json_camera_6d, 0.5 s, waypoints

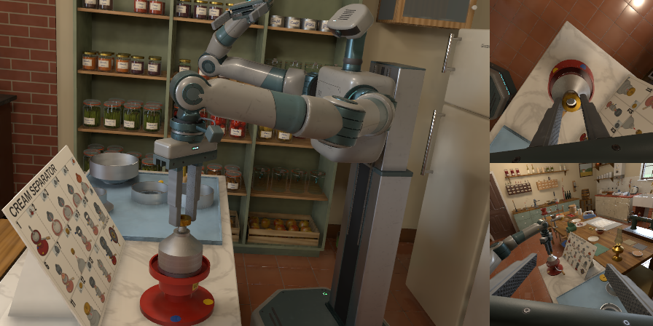R -37 -455 1548, -38 53 -76, -88 5 48, 128. L -127 110 987, -9 96 28, -64 16 -75, 33. Base. Camera 601, 9 -96 -28
{"right": {"position": [-0.037, -0.455, 1.548], "rotation": [-0.292, -0.849, -0.441, -0.877, 0.053, 0.478], "gripper": 0.128}, "left": {"position": [-0.127, 0.110, 0.987], "rotation": [0.759, 0.248, -0.602, -0.645, 0.161, -0.747], "gripper": 0.033}, "base": [0.000, 0.000, 0.000]}

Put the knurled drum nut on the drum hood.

{"right": {"position": [-0.037, -0.455, 1.548], "rotation": [-0.291, -0.849, -0.440, -0.877, 0.053, 0.478], "gripper": 0.128}, "left": {"position": [-0.127, 0.112, 0.990], "rotation": [0.759, 0.249, -0.602, -0.645, 0.161, -0.747], "gripper": 0.023}, "base": [0.000, 0.000, 0.000]}
